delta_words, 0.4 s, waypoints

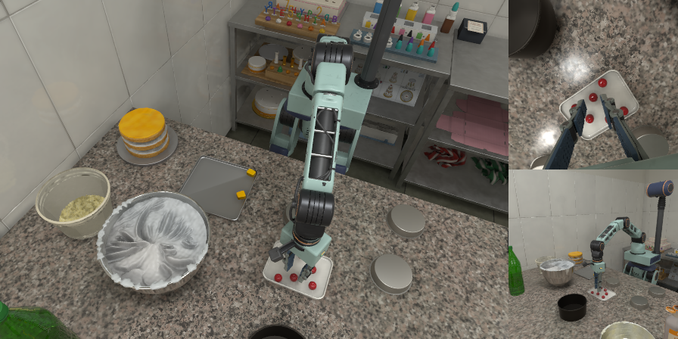R 136 852 398, 0 100 1, -74 -1 67, 33. Base. Camera 1784, 3 76 65, 100 -3 0

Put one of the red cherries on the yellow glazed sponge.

R right 1 down 40 tipaway 0 B500500500
